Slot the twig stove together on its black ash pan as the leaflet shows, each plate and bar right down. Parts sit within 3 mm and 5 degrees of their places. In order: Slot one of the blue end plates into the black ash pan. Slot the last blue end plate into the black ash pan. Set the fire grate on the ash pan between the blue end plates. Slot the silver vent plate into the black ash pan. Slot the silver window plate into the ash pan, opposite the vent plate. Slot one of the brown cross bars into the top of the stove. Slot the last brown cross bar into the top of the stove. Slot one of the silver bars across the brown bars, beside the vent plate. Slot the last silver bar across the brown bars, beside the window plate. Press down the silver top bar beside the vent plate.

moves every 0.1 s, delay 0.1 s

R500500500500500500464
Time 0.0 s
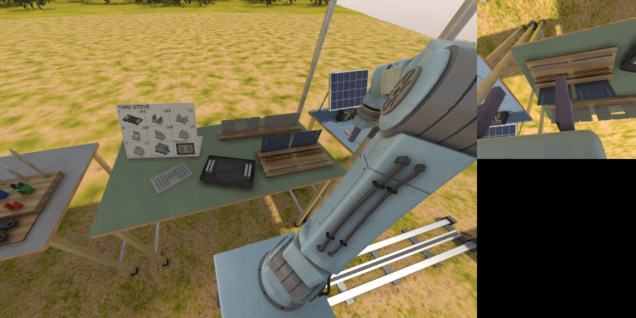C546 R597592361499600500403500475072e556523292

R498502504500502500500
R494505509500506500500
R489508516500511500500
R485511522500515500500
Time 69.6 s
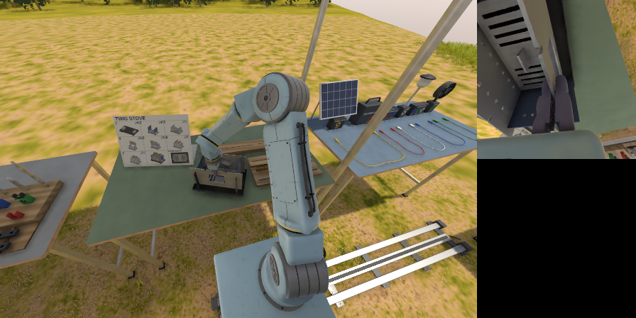C546 R470650367501600501484501401003e521543336

R500511499
R501506499
R501500499
R501499499
R501498499
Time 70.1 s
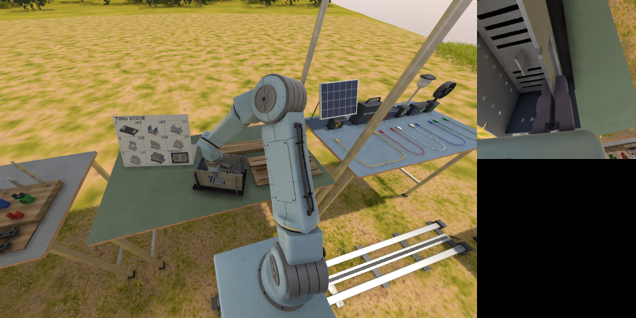C546 R470653367500600501484501401003e520544337

hold
hold
R500500499499500500510
hold
hold
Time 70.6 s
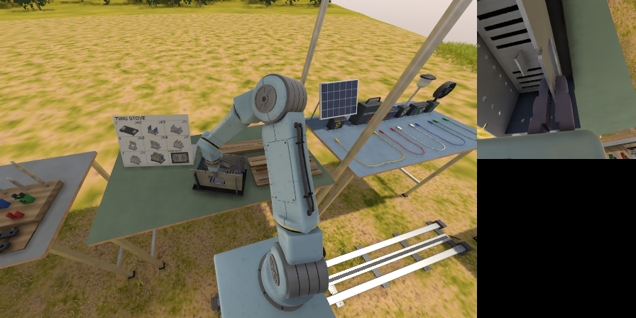C546 R470653367500600500484500401016e520544338

hold
R500500498
R500500496
R499500496
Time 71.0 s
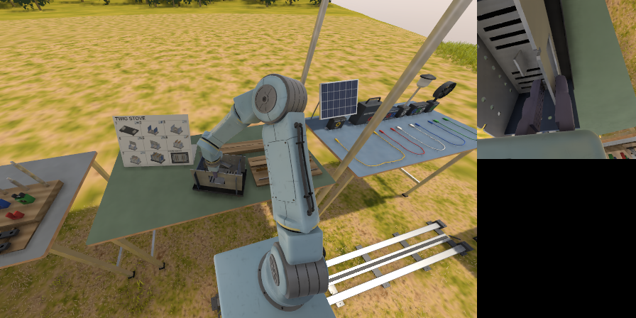C546 R470653366500600500484500401016e520544337

hold
R500500500
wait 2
R500488500
R502475500500500500520e511489489
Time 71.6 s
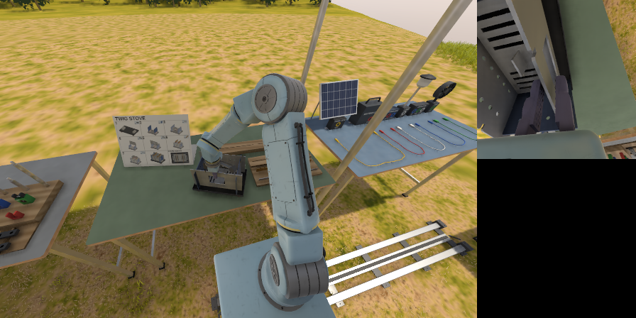C546 R470653366500600500484500401016e520544337

R510466501501499500500e519484483
R521466503500497500500e523483480
R535478504499495500500
R546493505500494500500
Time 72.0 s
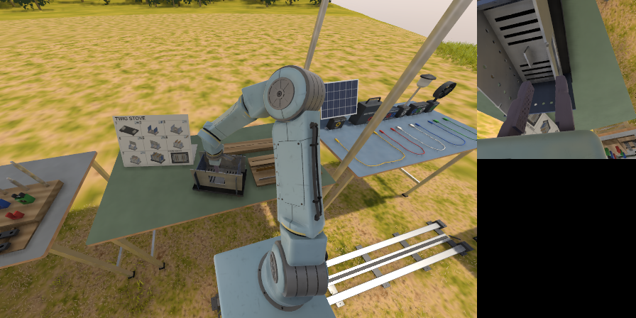C546 R474640367500600500486500401036e527538330

R551504506500494500500
R550510507500494500500
R548512510500494500500
R548513513499493500500
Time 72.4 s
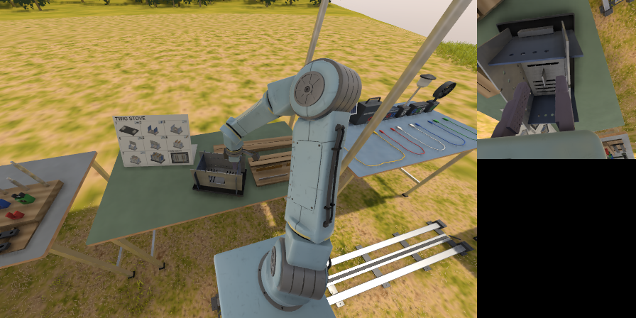C546 R498641370500600500497500400036e542535326

R547513517500493500500
R546513521500493500500
R543512525500493500500e529515513
R541513529500494500500
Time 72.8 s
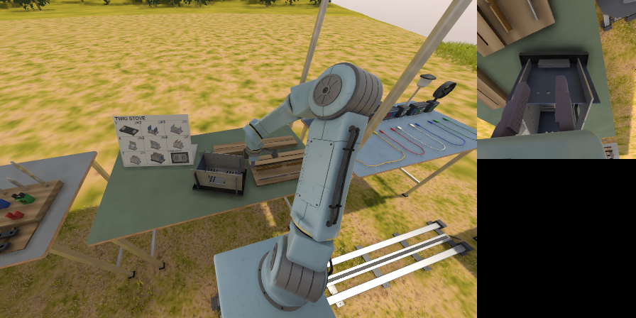C546 R515645377500600500506500400036e551538329

R539514531500494500500
R535516530500494499500
R532521528500494499500
R527526524500495500500
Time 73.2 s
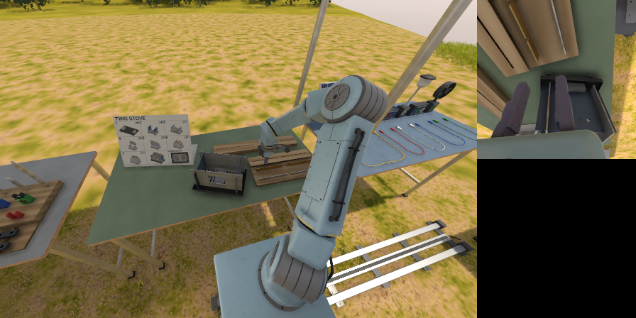C546 R534653391500600500516500401036e564549338

R520531518501497500500
R514532512501498500500
R506528506
R502521502
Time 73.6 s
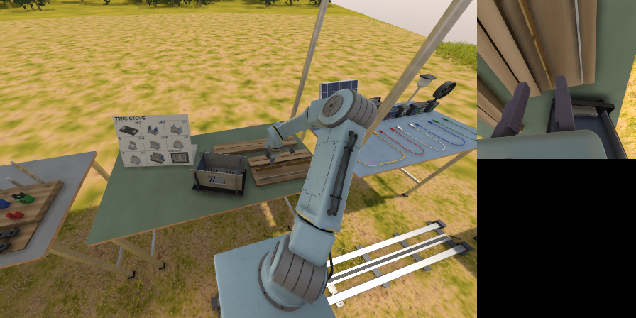C546 R542664398500600500521500402036e567557344

R500511500
R500503500
hold
hold
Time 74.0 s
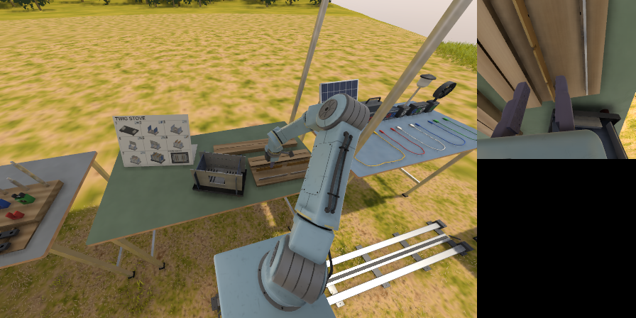C546 R542670399500600500521500402036e567560347

R501507506500499500484
R501514510
R500519510
R500520507
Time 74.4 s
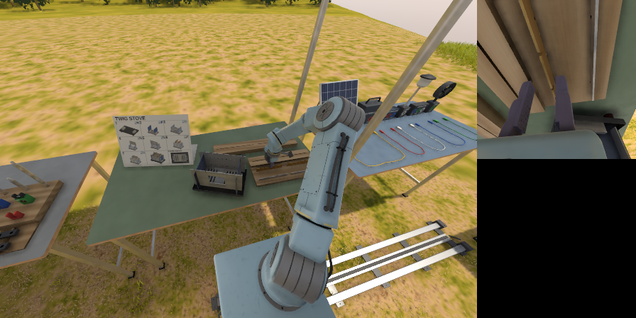C546 R543674401500600500522500402024e567563349

R499518505
R499514505
R499506503
R500502501
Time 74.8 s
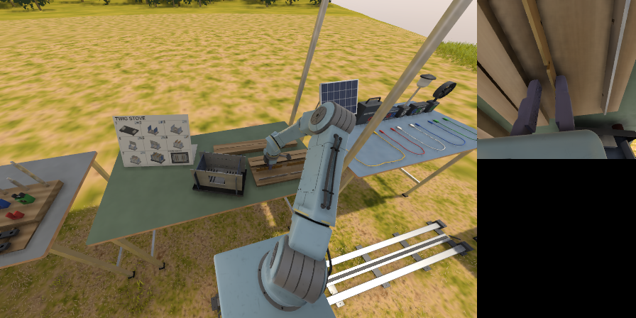C546 R542681404500600500521500402020e567569354

hold
R500500500500500500480
hold
hold
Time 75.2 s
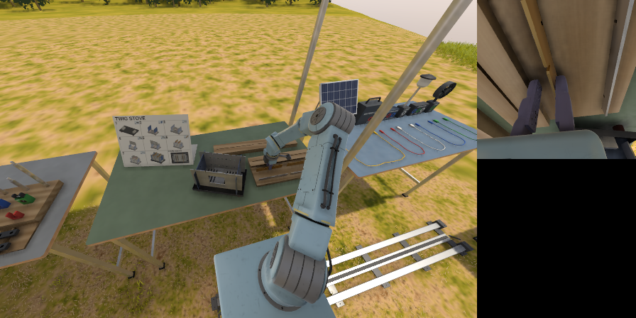C546 R542681404500600500521500402013e567570354

hold
hold
hold
hold
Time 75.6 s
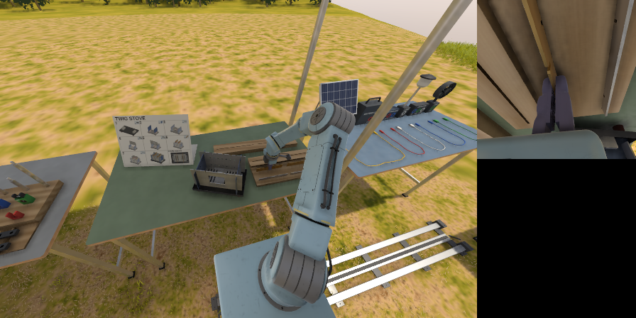C546 R542681404500600500521500402002e567570354

hold
R500490500
R500478500e504488491
R499464500
R499455500500501500500
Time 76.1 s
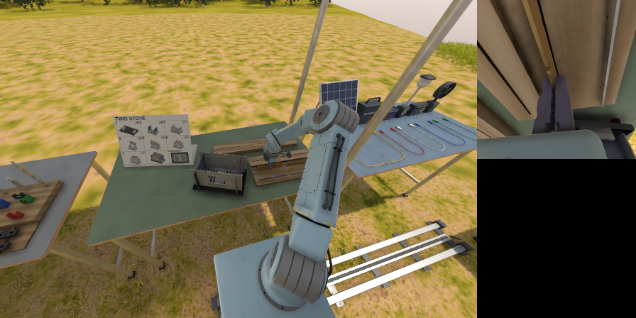C546 R542673404500600500522500402002e568565350

R497450499500502500500
R495450499500504500500
R491450498499506500500
R487453497499509500500
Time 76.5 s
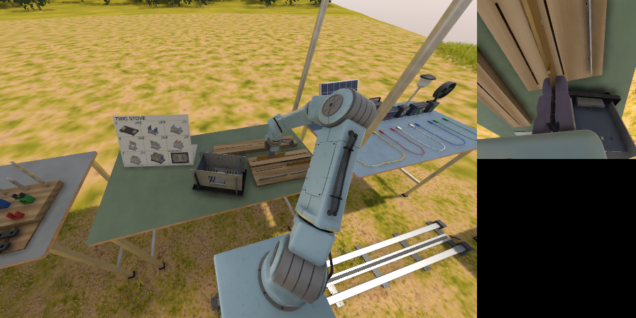C546 R540653403500600500517500401002e566555343

R480461497500513500500
R475472496500517500500
R473485495500518500500
R474495495500518500500
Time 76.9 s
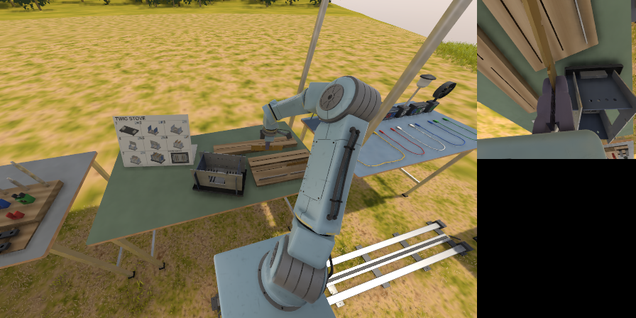C546 R530638401500600500492500400002e557545336

R474499494500518500500e485497501
R472499494500519500500e484498501
R473498495500518500500
R472498495500518500500
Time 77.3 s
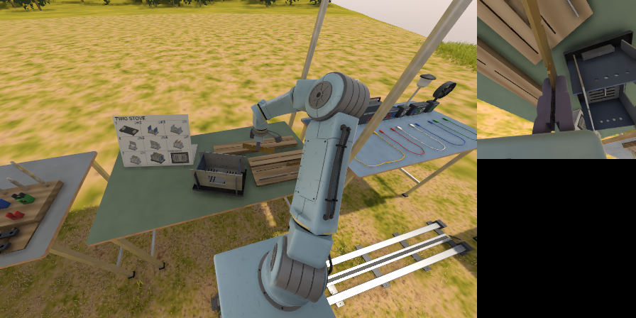C546 R518637399500600500465500406002e550543336

R473499495500518500500
R473499494500519500500
R473499494500518500500
R473498495500518500500
